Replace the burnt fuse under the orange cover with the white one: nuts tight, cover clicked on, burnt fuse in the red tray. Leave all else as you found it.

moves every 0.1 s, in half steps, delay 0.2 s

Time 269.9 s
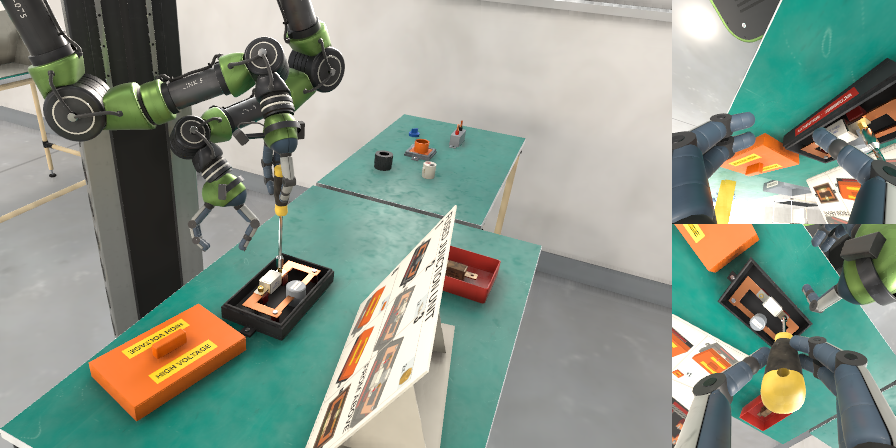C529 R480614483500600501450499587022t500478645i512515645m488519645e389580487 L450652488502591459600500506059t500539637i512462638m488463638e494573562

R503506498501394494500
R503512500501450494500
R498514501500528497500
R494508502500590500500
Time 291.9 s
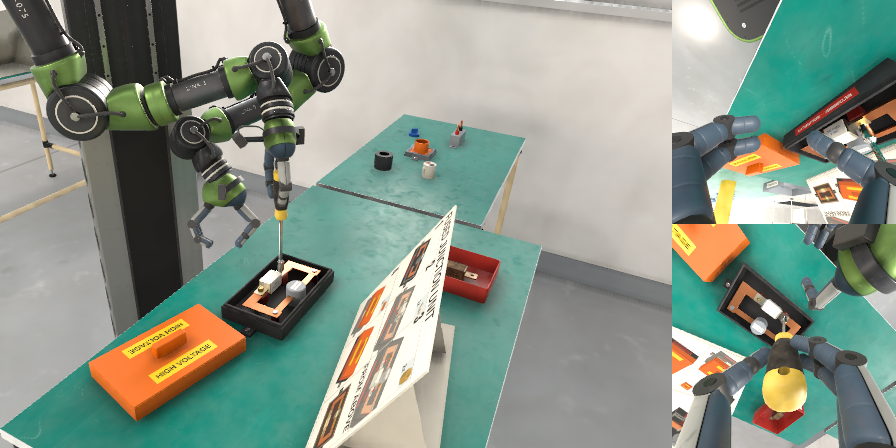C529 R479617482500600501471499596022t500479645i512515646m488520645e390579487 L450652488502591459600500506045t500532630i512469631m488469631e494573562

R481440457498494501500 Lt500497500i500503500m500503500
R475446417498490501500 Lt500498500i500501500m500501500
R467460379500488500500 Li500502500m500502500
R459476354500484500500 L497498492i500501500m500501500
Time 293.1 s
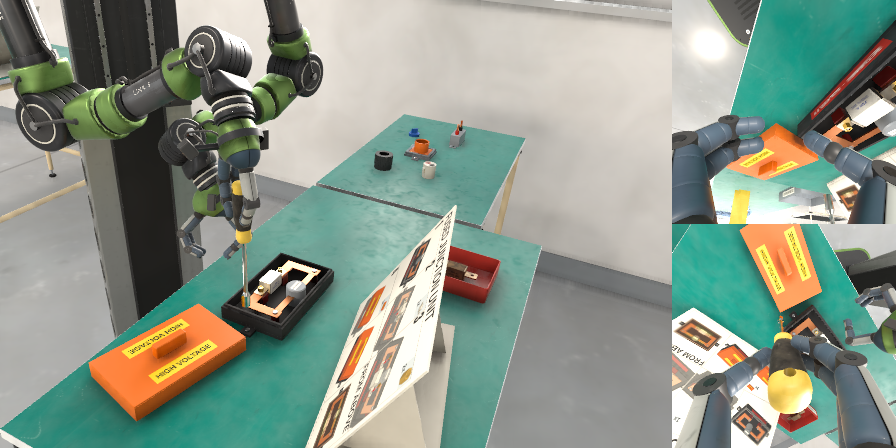C529 R467602432500600501452499588021t500480644i512516646m488521646e384581475 L447650473496595468600501490037t500528629i512473630m488473630e479578561

R478494425497494500500 L473496349529560486500
R486496456 L474496361525554487500
L474498376519546486500
R496496495 L478500395515538489500
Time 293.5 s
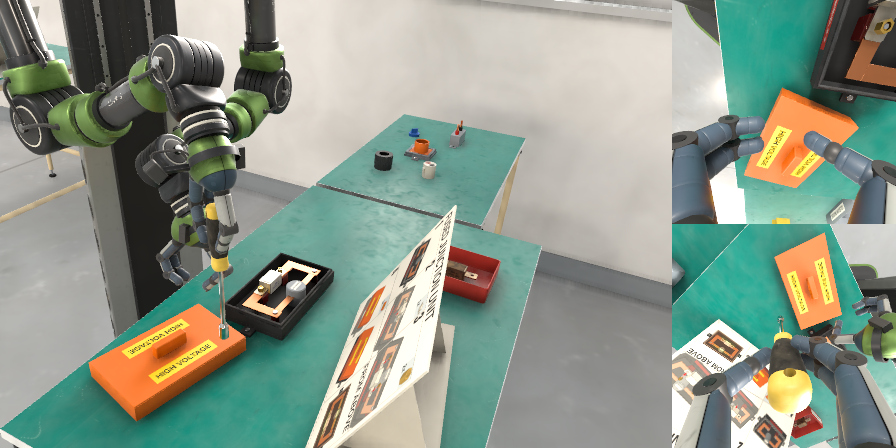C529 R462601412500600500447500585021t500480644i512516646m488521646e385580469 L442650448493599487591500458037t500528629i512473630m488473630e464583541

L481504415510528490500
L487508438505518494500
R500498503500498500500 L492512461502510496500
L495510479502506499500
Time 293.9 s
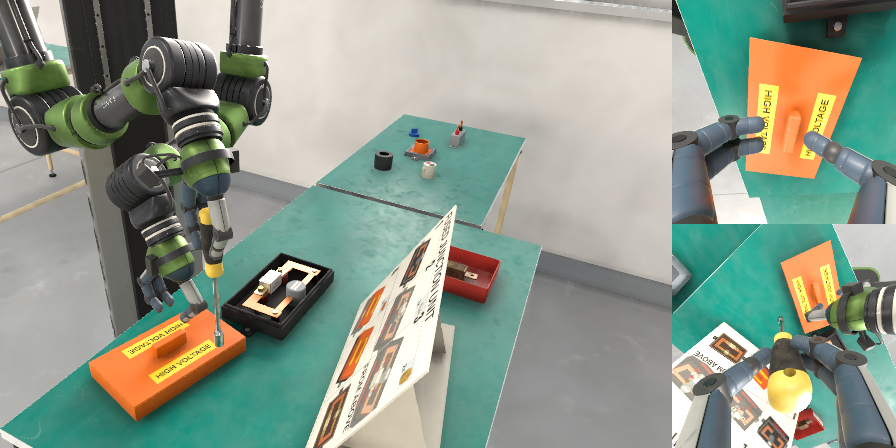C529 R461600410500600500446501584021t500480644i512516646m488521646e385580469 L439651429498600498578500437037t500528629i512473630m488473630e456582521

hold
hold
hold
L500500503
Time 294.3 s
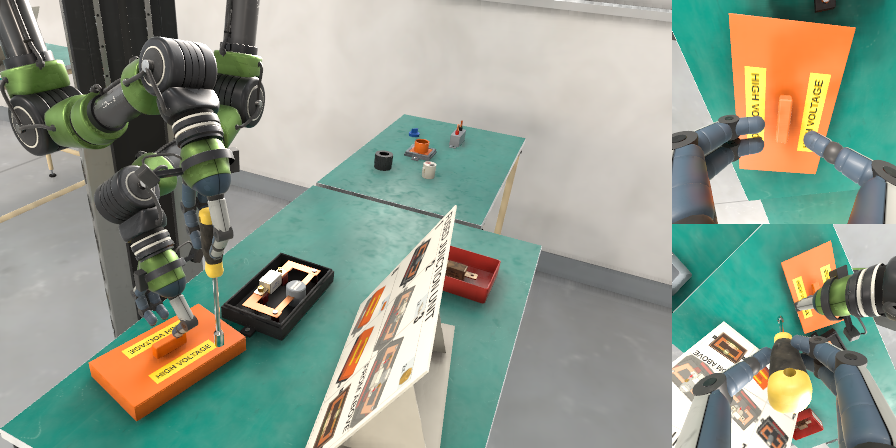C529 R461600410500600500445500584021t500480644i512516646m488521646e385580469 L438653424500600500575500434037t500528629i512473630m488473630e454581515

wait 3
R502498503
L502498503
hold
hold
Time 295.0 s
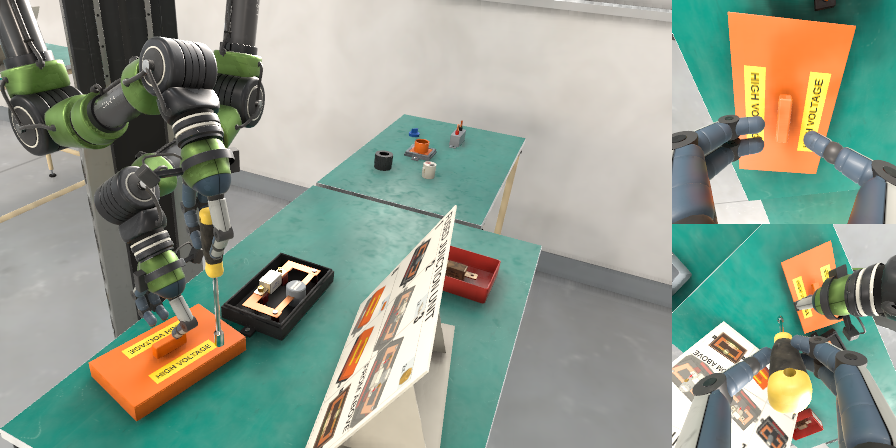C529 R461600410500600500445500584021t500480644i512516646m488521646e385580469 L438653424500600500575500434037t500528629i512473630m488473630e454581515

hold
hold
Rt500526489m500476490 L498512501
L497526502
L498542504
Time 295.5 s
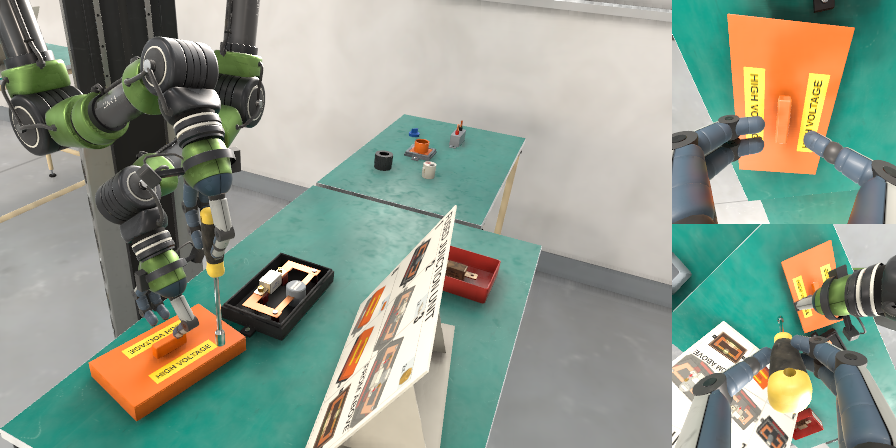C529 R461600410500600500445500584021t500480644i512516646m488521646e385580469 L438653424500600500575500434037t500528629i512473630m488473630e454581515

R500498503 L500548503
L500544503
L498532501
L498518501
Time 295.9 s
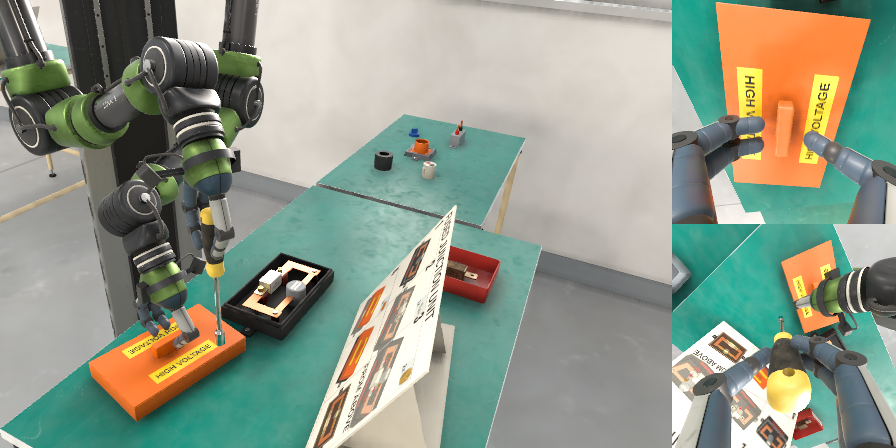C529 R461600410500600500445500584022t500480644i512516646m488521646e385580469 L438660424500600501575500434037t500528629i512473630m488473630e453581514

hold
hold
Lt500496500i500504500m500504500
Lt500495500i500505500m500505500
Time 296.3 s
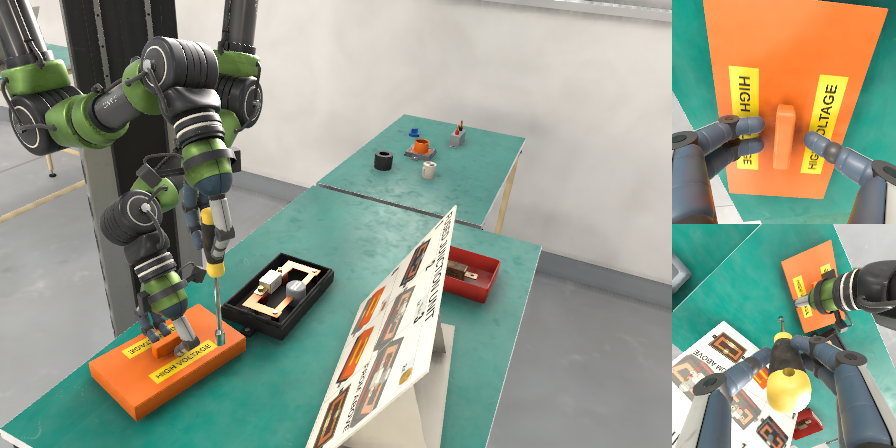C529 R461600410500600500445500584022t500480644i512516646m488521646e385580469 L438663424500600500575500434037t500528629i512473630m488473630e453580513

Lt500495500i500505500
Lt500495500i500505500m500505500
Lt500495500i500505500m500505500
Lt500495500i500505500
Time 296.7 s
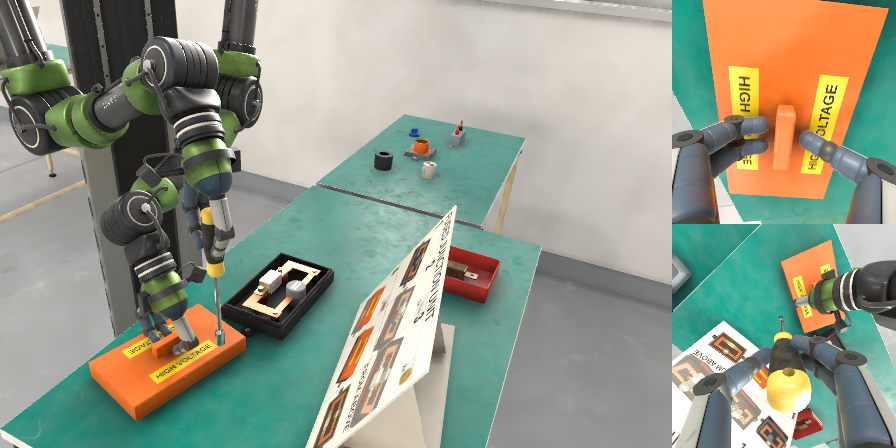C529 R461600410500600500445500584022t500480644i512516646m488521646e385580469 L438663424500600500575500434028t500523629i512478630m488478630e453580513

Lt500495500i500505500m500505500
Lt500495500i500505500m500505500
Lt500495500i500505500
Lt500495500i500500501m500505500
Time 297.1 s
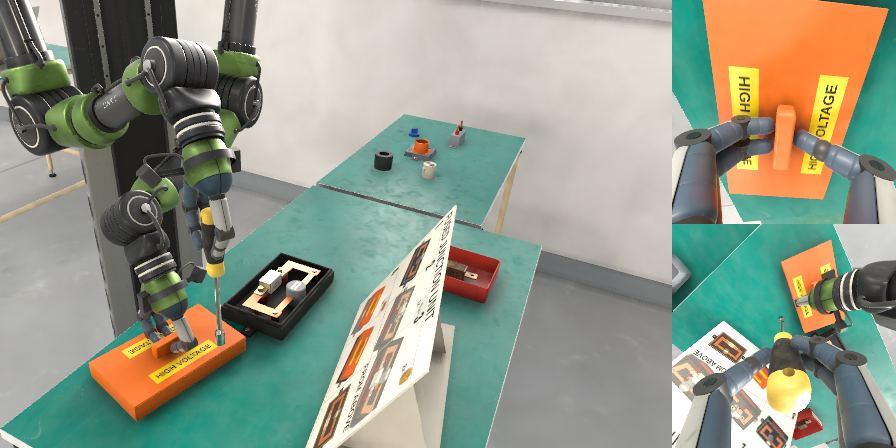C529 R461600410500600500445500584022t500480644i512516646m488521646e385580469 L438663424500600500575500434016t500517629i512484630m488483630e453580513

Lt500494497i500504498m500504498
Lt500488491i500510494m500509495
Lt500483486i500515491m500513491
Li500514492m500513492
Lt500484489i500515493m500514493
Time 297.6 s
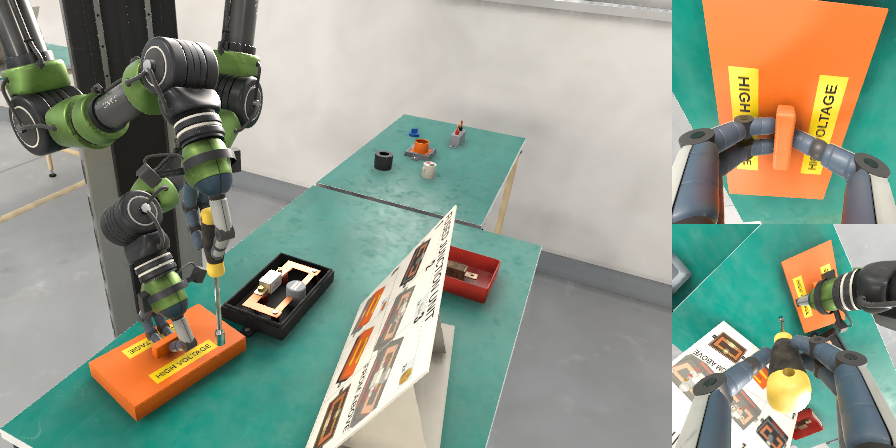C529 R461600410500600500445500584022t500480644i512516646m488521646e385580469 L438663424500600500575500434010t500513629i512486630m488486630e453580513

hold
Rt500526489m500475489
hold
hold
L500484503
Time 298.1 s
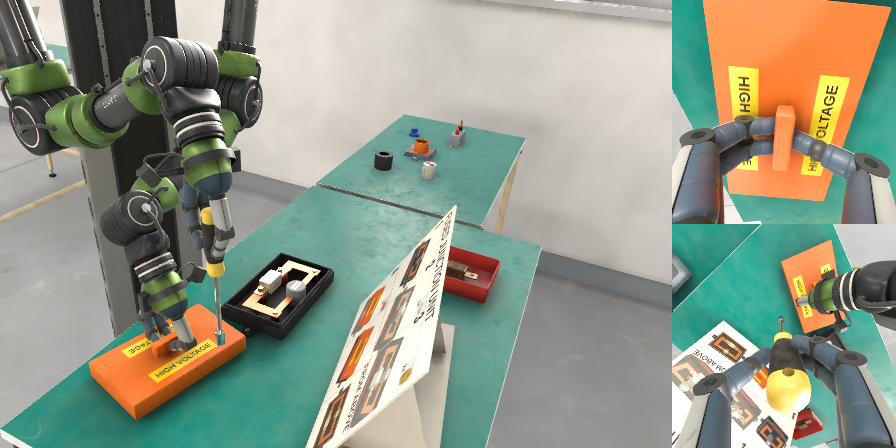C529 R461600410500600500445500584022t500480644i512516646m488520646e385580469 L438663424500600501575501434010t500513628i512486630m488486630e453580513

L500464503
L500430503499498498500
L505400506
L528394532500494500500
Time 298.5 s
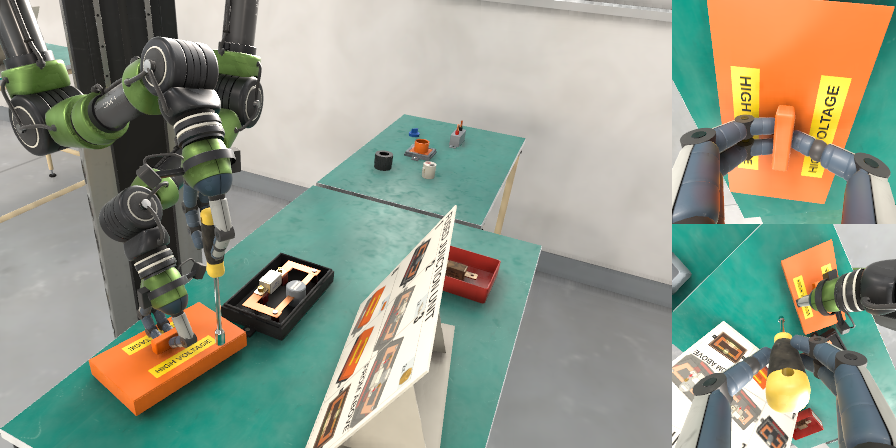C529 R461600410500600500445500584022t500480644i512516646m488520646e385580469 L438660424500600500575500434010t500513628i512486630m488486630e453581513

L557408565500490500500
L585440597501486502500
L600468615501484502500
L608488622501482502500
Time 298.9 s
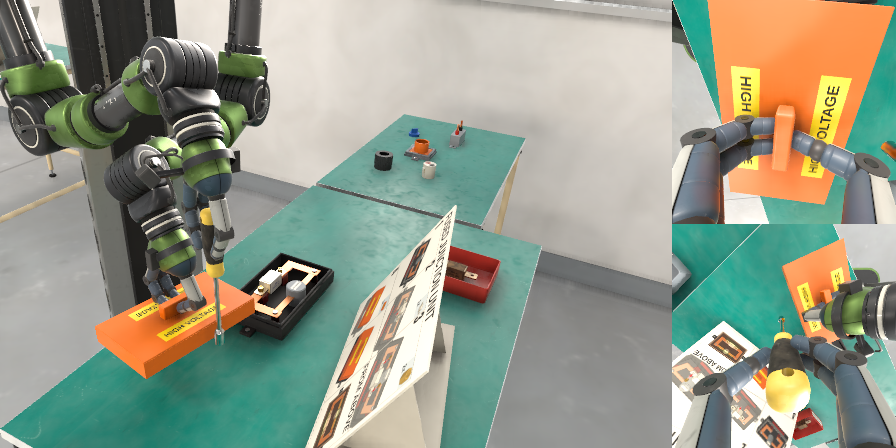C529 R461600410500600500445500584022t500480644i512516646m488520646e385580469 L443644430500600500577500437009t500513628i512486630m488486630e456582521

L610496625502480499500
L609498624502480499500
L607500620502480499500
L597504610500484500500
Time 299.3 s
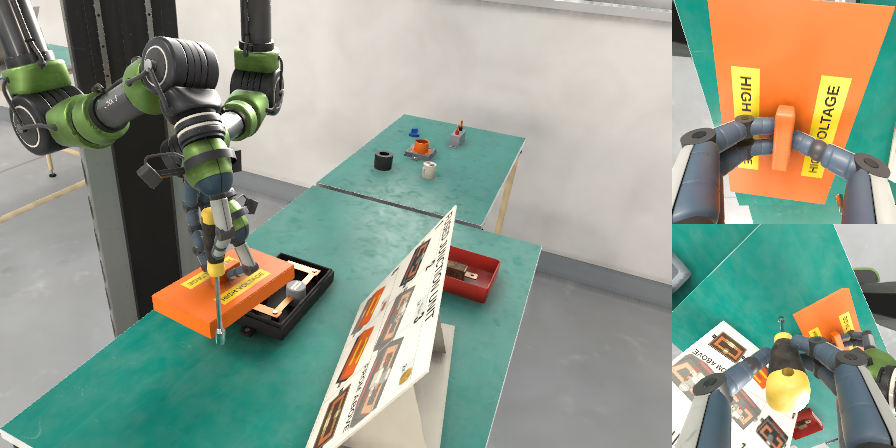C529 R461600410500600500445500584022t500480644i512516646m488520646e385580469 L461642449499600500583501445009t500513628i512486630m488486630e462583541

L586514598500486500500
L564528575502490499500
L543540553t500485490i500515491m500514492
L523540528502496499500
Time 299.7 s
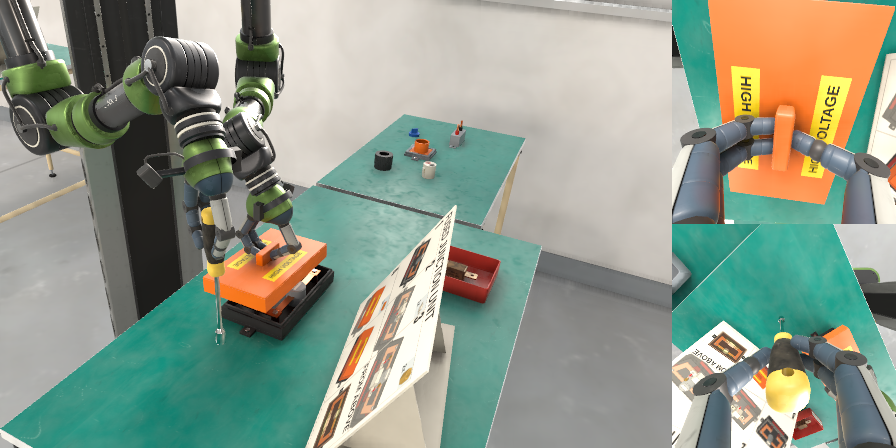C529 R461600410500600500445500584022t500480644i512516646m488520646e385580468 L477643467498600500588502453009t500513628i512486630m488486630e461580560

L509532513
L502518503
hold
L498502501
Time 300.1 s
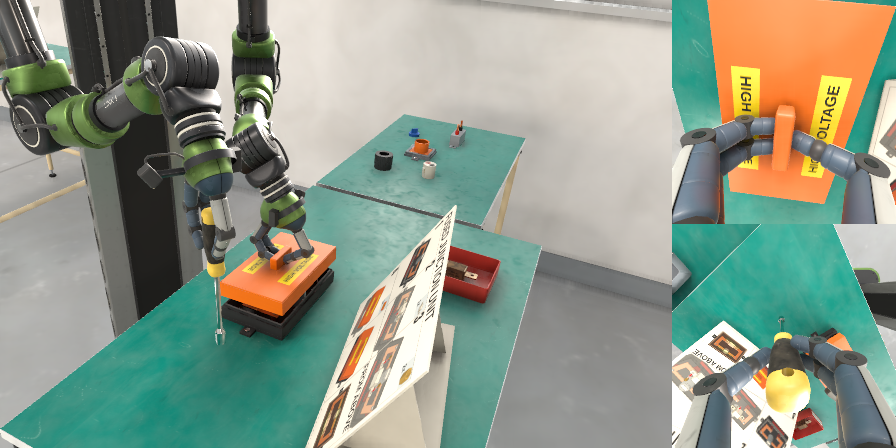C529 R461600410500600500445500584022t500480644i512516646m488520646e386579468 L482649472498600501589503455009t500513628i512486630m488486630e458579564

hold
hold
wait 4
L496498501
hold
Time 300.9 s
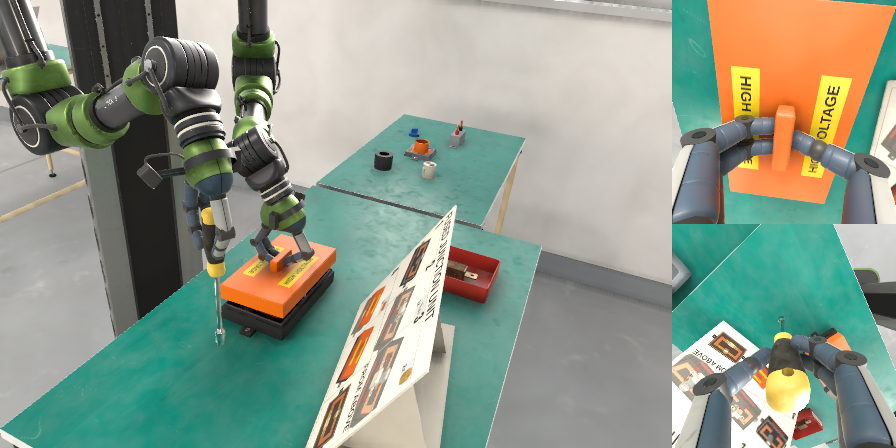C529 R461600410500600500445500584022t500480644i512516646m488520646e386580468 L482650472498600501589502455009t500513628i512486630m488486630e458579564

hold
hold
L498502501501500504500t500485491m500515491
L500508500503500508500
L501516502
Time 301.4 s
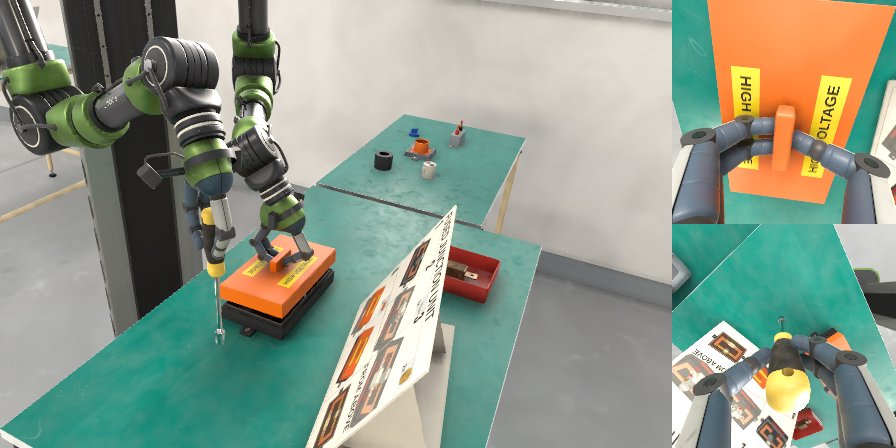C529 R461600410500600500445500584022t500480644i512516646m488520646e386580468 L481650472498600501589502455009t500513628i512486630m488486630e458579564

L498520501504500505500
L497518502
L498516501
L498514501
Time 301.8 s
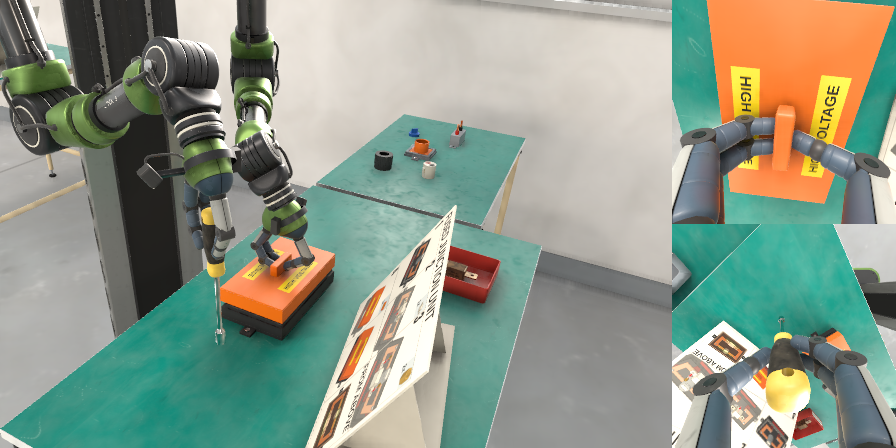C529 R461600410500600500445500584022t500480644i512516646m488520646e386580468 L481653472494600503589506455010t500513628i512486630m488486630e457579562

L498514501
L498516501
L498516501
L498518501
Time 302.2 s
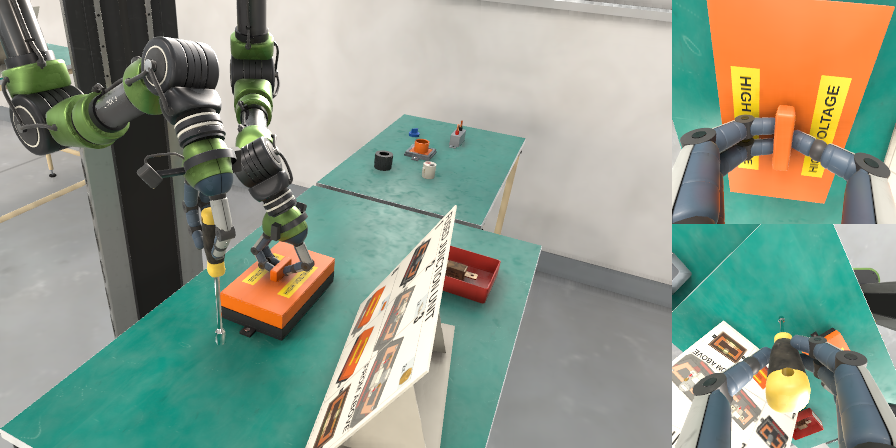C529 R461600410500600500445500584022t500480644i512516646m488520646e386580468 L481656472494600503589507455009t500513628i512486630m488486630e457579561

L498522501
Lt500484489i500514493m500514493
hold
hold
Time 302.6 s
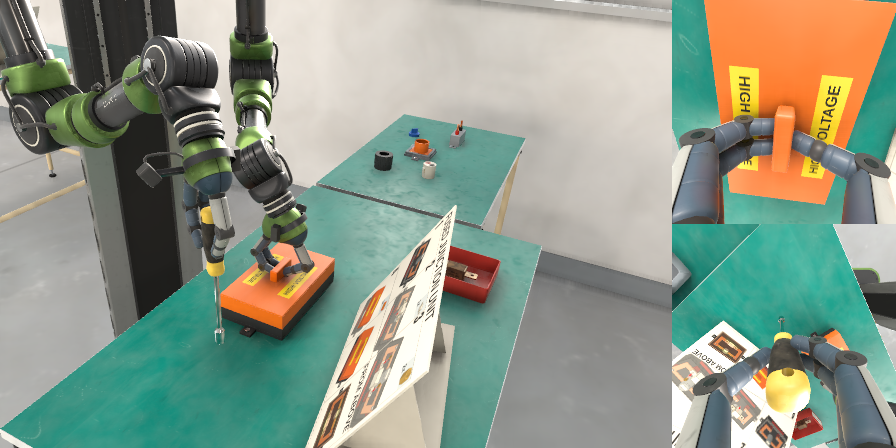C529 R461600410500600499445501584022t500480644i512516646m488520646e386579468 L481657472494600503589506455009t500512627i512486629m488486629e457579561

hold
L497510502
L497502502
L497496502
L497492502
L497490502
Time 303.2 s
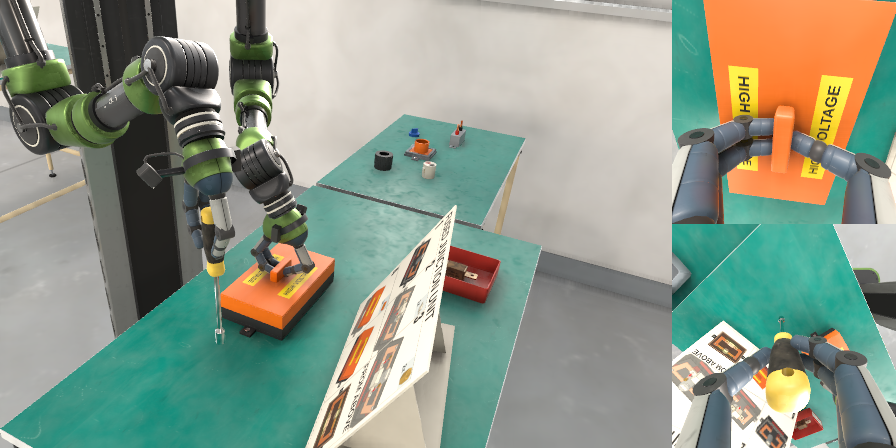C529 R461600410500600500445500584022t500480644i512516646m488520646e386580468 L482657472494600503589507455009t500512626i512486629m488485629e457580561

L497490502
hold
Rt500525490m500475489 L498492501
hold
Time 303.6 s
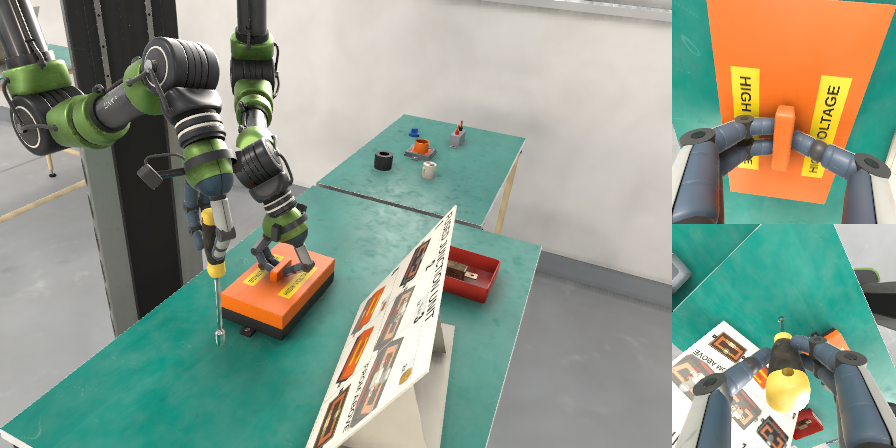C529 R461600410500600500445500584022t500480644i512516646m488520646e386580468 L481656472494600503589507455010t500513628i512486630m488486630e457579561

hold
L498496501
L498500501t500487492i500511495m500510495
Lt500496497i500504498m500504498
Lt500501500i500499500m500499500
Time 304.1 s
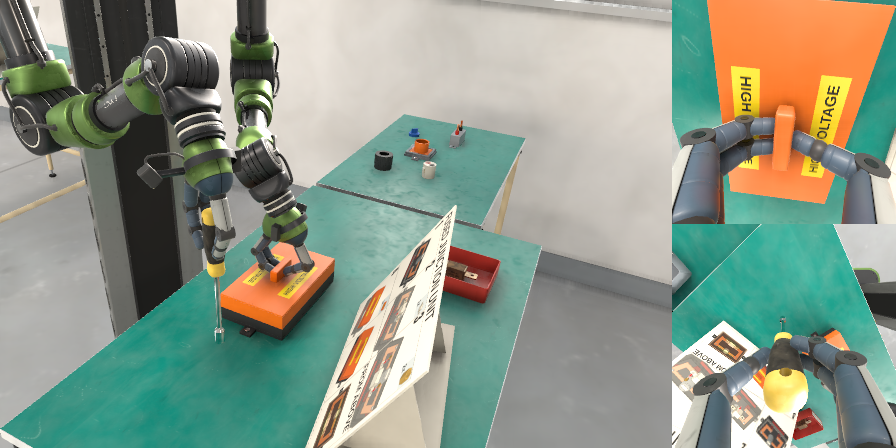C529 R461600410500600500445500584022t500479645i512515646m488520646e386580468 L481656472494600503589507455010t500513628i512486630m488486630e457579561

Lt500502500i500498500m500498500
Lt500503500i500497500m500497500
Lt500504500i500496500m500496500
Lt500511501i500490500m500491500
Lt500509501i500492500
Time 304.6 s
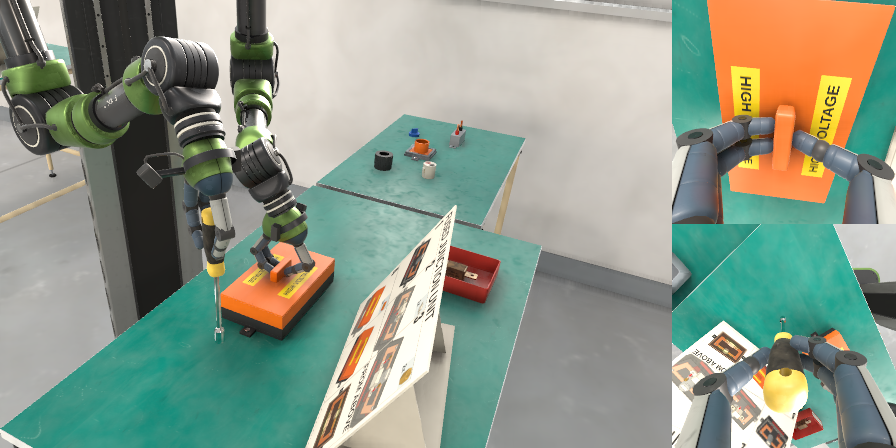C529 R461600410500600500445500584022t500479645i512515646m488520646e386579468 L481656472494600503589507455015t500516628i512484631m488484630e457579561

hold
hold
L498498501t500504500i500496500m500496500
L498484501t500512507i500488506m500488506
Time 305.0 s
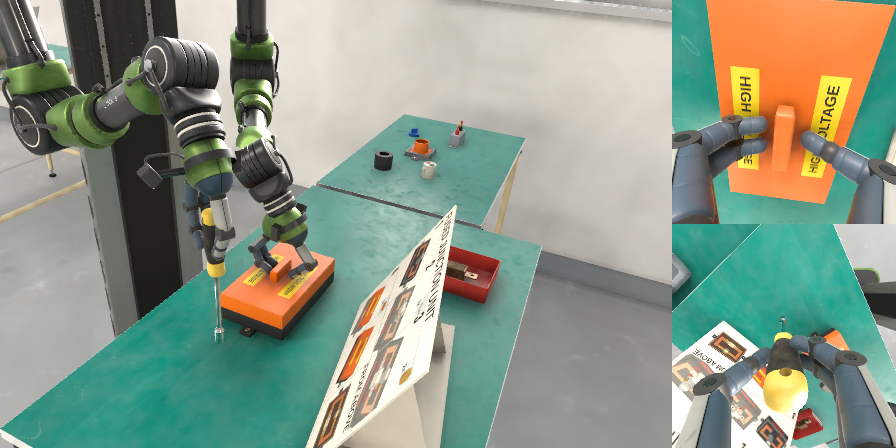C529 R461600410500600500445500584022t500479645i512515646m488520646e386580468 L481656472494600503589507455033t500525629i512475631m488476631e457579561

L500464500500498500500t500512508i500489507m500489507
L508430501499494498500i500491506m500491506
L525402504499490498500
L566404506499482498500t500501501
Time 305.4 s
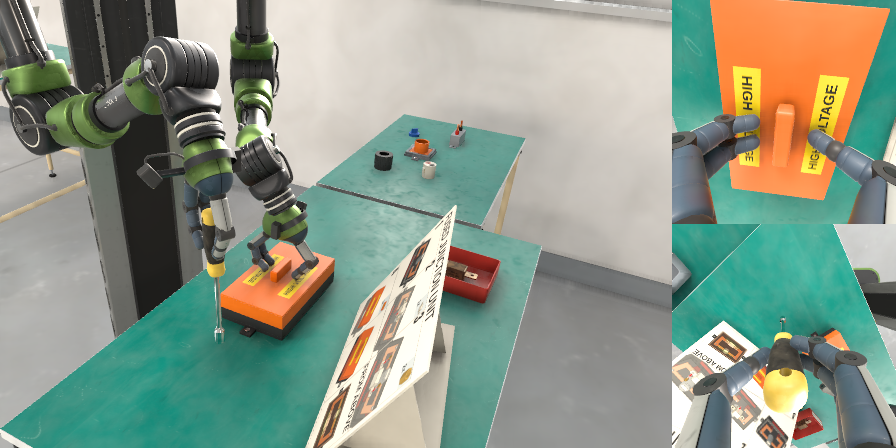C529 R461600410500600500445500584022t500479645i512515646m488520646e386580468 L482654472494600503589507455052t500535635i512466636m488466635e457579562

L609424510500474500500
L644452512500466497500
L661470512500460497500
L670480513500456497500
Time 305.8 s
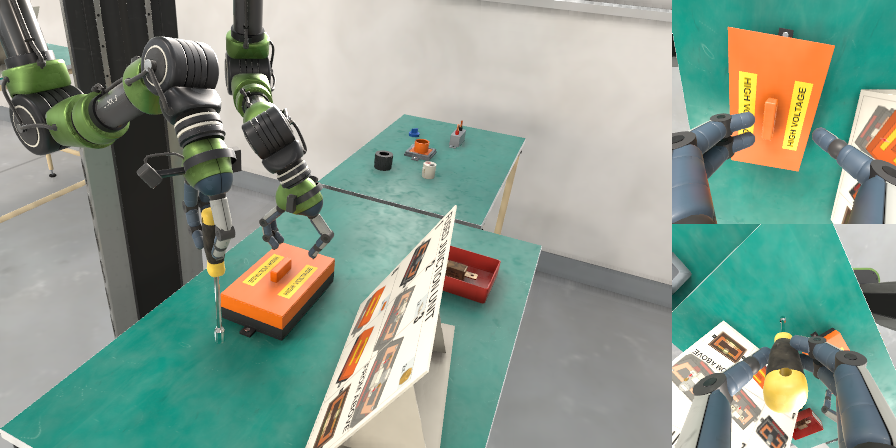C529 R461600410500600500445500584022t500479645i512515646m488520646e386580468 L490640472494600502593506464059t500539637i512462638m488462638e454579561

L671484515499452496500
L671484515501450494500
L671484515501450494500
L670482513501448494500
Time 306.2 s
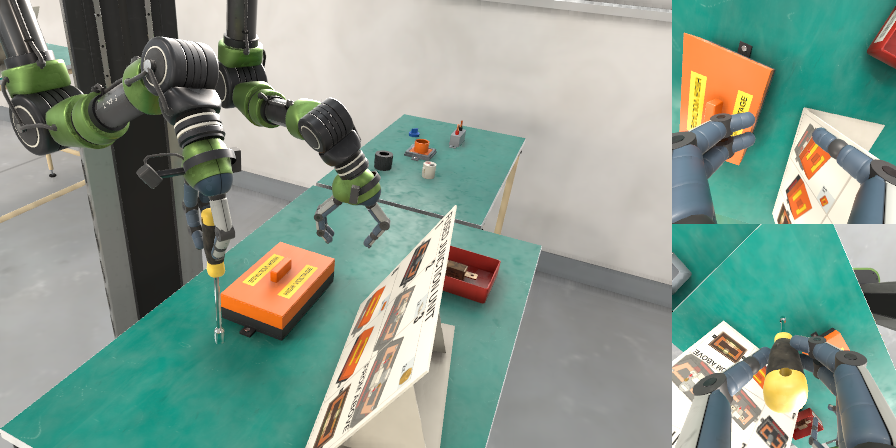C529 R461600410500600500445500584022t500479645i512515646m488520646e386580468 L518636474494600500599506487059t500539637i512462638m488462638e453582546

L670482513501448494500
L670482513502448496500
L670482513502448496500
L670482513502450496500
